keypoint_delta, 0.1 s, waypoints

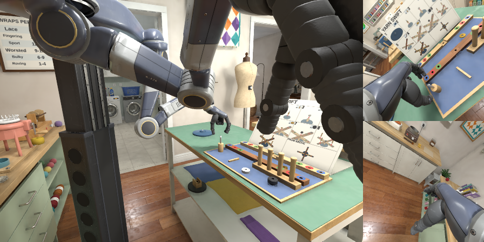R 91 43 107, 2 100 1, 15 0 -99, 96, tips 15 -12 123, 21 106 124, 4 106 125, -13 107 122, -28 104 102. L 189 255 859, 1 100 0, -97 0 -24, 56, tips 15 -11 125, 24 -82 126, 6 -82 125, -10 -40 67, -21 -39 60. Base. Camera 375, -1 22 98, 100 4 0

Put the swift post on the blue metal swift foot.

R500500500500500501500500501 L500505500505500501497499499t500496500i500503500m500504500r500500500l500500500 B500500500
